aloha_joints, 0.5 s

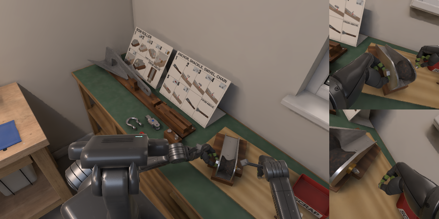R joints 63 27 -59 83 45 -66 21, 606 -104 77, 6 -4 -100, 90 43 4, 0, tips 15 39 124, 17 53 125, 6 45 63, -10 42 56, -22 42 51. L joints 21 23 -31 117 13 -63 85, 507 63 85, 31 -70 -65, -91 -41 1, 8, tips 15 -31 124, 15 -63 126, 7 -45 63, -10 -43 56, -22 -42 51. Torso joints 297. Base. Camera -58 -176 941, 51 52 -69, 72 -69 1
[0.373, 0.402, -0.543, 2.036, 0.218, -1.100, 1.481, 0.09, 0.015, -0.031, 0.124, 0.015, -0.063, 0.126, 0.007, -0.045, 0.063, -0.010, -0.043, 0.056, -0.022, -0.042, 0.051, 1.092, 0.474, -1.032, 1.452, 0.783, -1.150, 0.371, 0.00, 0.015, 0.039, 0.124, 0.017, 0.053, 0.125, 0.006, 0.045, 0.063, -0.010, 0.042, 0.056, -0.022, 0.042, 0.051, 0.297, 0.000, 0.000, 0.000]

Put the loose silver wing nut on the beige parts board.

[0.375, 0.401, -0.544, 2.034, 0.221, -1.098, 1.480, 0.00, 0.019, -0.058, 0.113, 0.020, -0.036, 0.114, 0.007, -0.045, 0.063, -0.011, -0.044, 0.055, -0.022, -0.042, 0.051, 1.067, 0.501, -1.148, 1.557, 0.473, -1.082, 0.336, 0.00, 0.017, 0.049, 0.121, 0.018, 0.044, 0.122, 0.006, 0.045, 0.063, -0.010, 0.042, 0.056, -0.022, 0.042, 0.051, 0.297, 0.000, 0.000, 0.000]
